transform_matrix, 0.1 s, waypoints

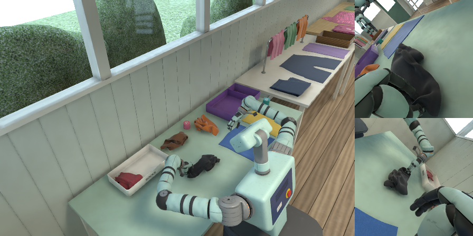R 465 -420 138, 5 17 -98, 30 94 18, 52, tips 12 7 104, 18 72 105, 3 72 105. L 521 3 19, -1 -7 -100, 14 99 -7, 2, tips 13 -34 103, 17 -49 105, 3 -49 104. Base. Camera -195 848 1267, 55 -59 -59, -76 -65 -5
right matrix: -0.952 0.303 0.051 0.465 0.307 0.937 0.169 -0.420 0.003 0.177 -0.984 0.138; gripper: 0.052; thumb: 0.012 0.007 0.104; index: 0.018 0.072 0.105; middle: 0.003 0.072 0.105
left matrix: -0.990 0.142 -0.007 0.521 0.142 0.988 -0.069 0.003 -0.003 -0.069 -0.998 0.019; gripper: 0.002; thumb: 0.013 -0.034 0.103; index: 0.017 -0.049 0.105; middle: 0.003 -0.049 0.104
base: 0.000 0.000 0.000

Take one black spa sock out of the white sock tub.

right matrix: -0.953 0.299 0.050 0.464 0.303 0.938 0.168 -0.420 0.003 0.175 -0.985 0.138
left matrix: -0.992 0.126 -0.004 0.521 0.126 0.991 -0.055 0.000 -0.003 -0.055 -0.999 0.038; gripper: 0.000; thumb: 0.015 -0.047 0.098; index: 0.017 -0.041 0.101; middle: 0.004 -0.046 0.102
base: 0.000 -0.001 0.000
